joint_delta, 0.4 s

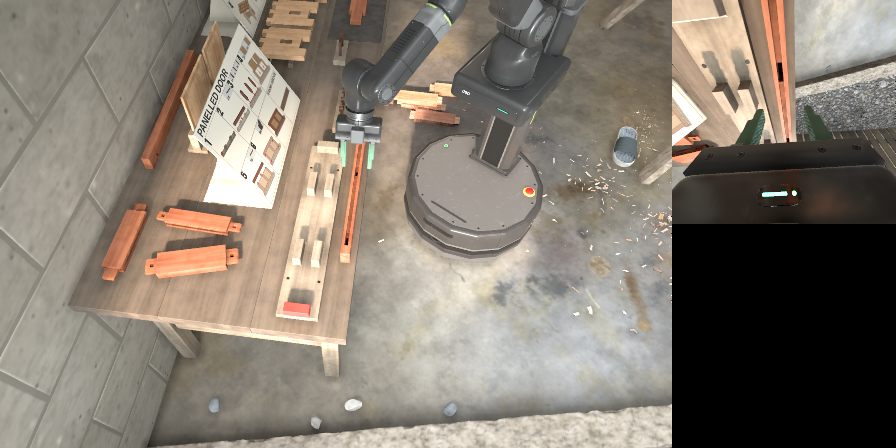R joints 9 49 72 16 47 -51, 672 -110 889, 26 17 -95, -54 84 0, 56. Torso joints 445. Base. Camera 1325 394 1849, -41 -37 -83, -65 76 -2

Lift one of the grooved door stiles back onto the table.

R501553505518446474500
